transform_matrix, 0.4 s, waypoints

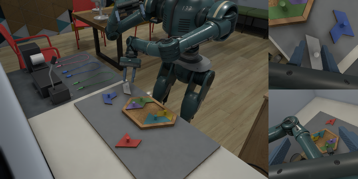R 355 -79 409, 44 80 -41, 81 -55 -20, 110. L 397 -66 86, 45 32 -83, 58 -82 0, 36. Base. Camera 953 653 653, -52 -63 -57, -76 65 -2
right matrix: 0.390 0.807 0.444 0.355 0.241 -0.555 0.797 -0.079 0.889 -0.204 -0.410 0.409; gripper: 0.110
left matrix: 0.679 0.579 0.452 0.397 0.479 -0.816 0.324 -0.066 0.556 -0.004 -0.831 0.086; gripper: 0.036
base: 0.000 0.000 0.000

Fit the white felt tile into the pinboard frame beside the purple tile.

right matrix: 0.390 0.807 0.444 0.355 0.240 -0.554 0.797 -0.079 0.889 -0.204 -0.410 0.409
left matrix: 0.574 0.741 0.348 0.375 0.634 -0.671 0.385 -0.110 0.519 0.000 -0.855 0.084
